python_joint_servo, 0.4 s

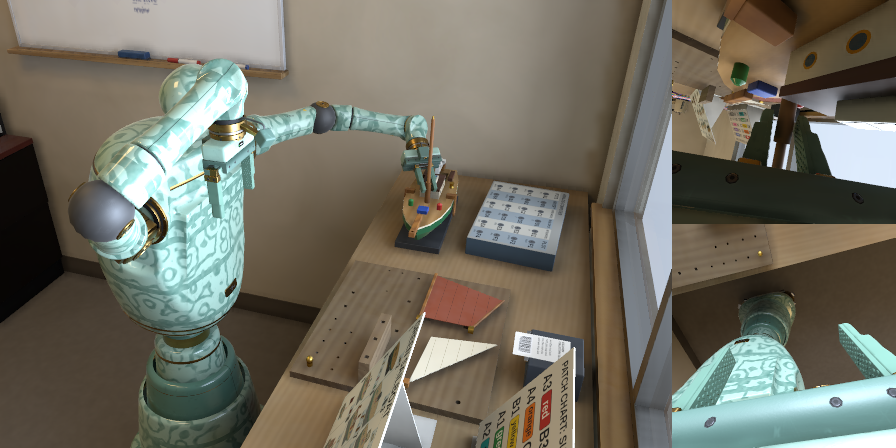R joints 148 47 -86 112 -97 144 -160, 303 -199 1279, 0 0 -100, 0 -100 0, 110. L joints 90 71 -95 49 -54 92 57, 537 517 991, 42 -71 -57, 86 51 0, 23. Torso joints 305. Base. Camera 813 -1087 1800, -29 82 -50, 95 33 -1
right.servo_j([2.591, 0.816, -1.508, 1.962, -1.695, 2.506, -2.797])
right.gripper.move(0.110)
left.servo_j([1.579, 1.244, -1.664, 0.855, -0.941, 1.605, 1.003])
left.gripper.move(0.023)
torso.move(0.305)
base.move(0.000, 0.000, 0.000)

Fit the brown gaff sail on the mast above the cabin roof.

left.servo_j([1.591, 1.246, -1.666, 0.838, -0.957, 1.633, 0.990])
left.gripper.move(0.029)
